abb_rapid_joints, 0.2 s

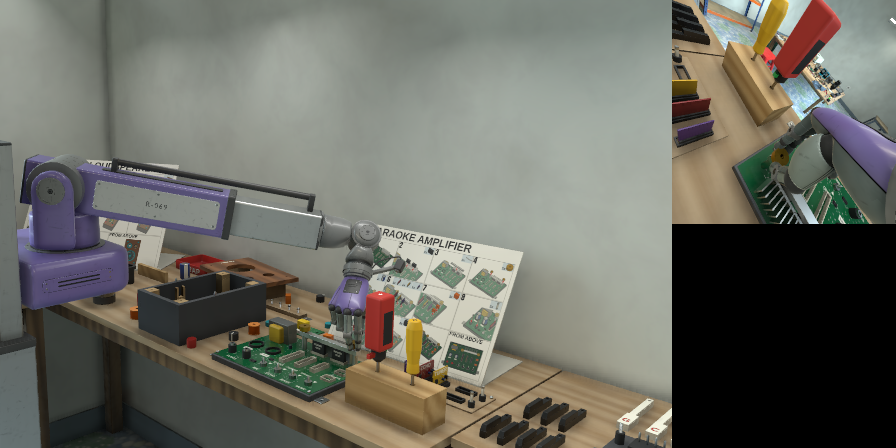R joints 41 80 171 -34 -94 114, 443 -488 76, 1 -1 -100, -89 -46 -1, 17, tips 16 31 122, 24 62 123, 7 64 123, -8 28 66, -17 30 58. Torso joints 690. Base. Camera -685 -1486 646, 71 67 -21, 69 -72 3
MoveAbsJ [41.1,80.1,170.8,-34.1,-94.0,113.7], vmax, fine, tool0;
g_MoveTo 17.2;
Set_thumb [15.6,30.5,121.6];
Set_index [23.8,61.8,122.7];
Set_middle [6.9,63.7,123.2];
Set_ring [-7.7,28.1,65.8];
Set_little [-17.0,30.4,57.5];
Set_torso [689.9];
Set_base [0.0,0.0,0.0];

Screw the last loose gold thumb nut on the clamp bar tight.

MoveAbsJ [42.8,80.6,214.7,-27.1,-106.4,131.7], vmax, fine, tool0;
g_MoveTo 2.6;
Set_thumb [15.5,43.1,117.5];
Set_index [22.6,55.5,121.5];
Set_middle [6.1,54.1,119.2];
Set_ring [-7.7,29.0,63.0];
Set_little [-15.9,31.3,56.7];
Set_base [0.1,0.0,0.0];
